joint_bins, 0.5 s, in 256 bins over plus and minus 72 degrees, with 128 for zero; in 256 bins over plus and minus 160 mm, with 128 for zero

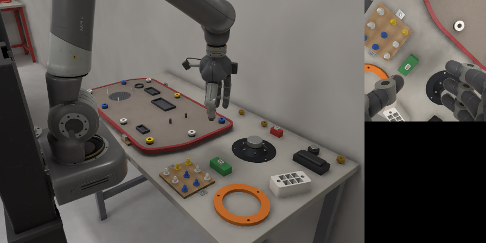R joints 13 5 9 119 -17 65 -66, 486 -24 1067, 2 2 -100, 72 70 3, 62, tips 0 -46 176, 30 39 178, 0 39 178, -30 39 178. Torso joints 762. Base. Camera -54 -757 1516, 43 76 -48, 86 -51 -2

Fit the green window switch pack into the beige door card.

129 131 124 134 132 115 150 100 128 131 128 128 128 128 128 128 128 128 128 128 128 128 128 128
